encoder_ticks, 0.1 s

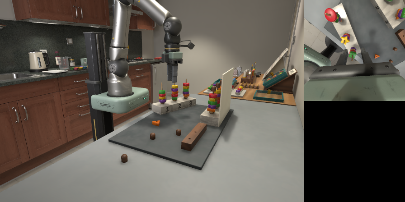R joints 0 6 -14 120 2 55 -63, 418 -94 163, 0 0 -100, 73 -68 0, 41. Torso joints 501. Base. Camera 761 -892 314, -47 84 -28, 87 49 -2
2053,2116,1883,3411,2070,2670,1330,41,501,0,0,2048

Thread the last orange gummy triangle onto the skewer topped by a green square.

2079,2145,1857,3399,2084,2655,1375,41,501,0,0,2048
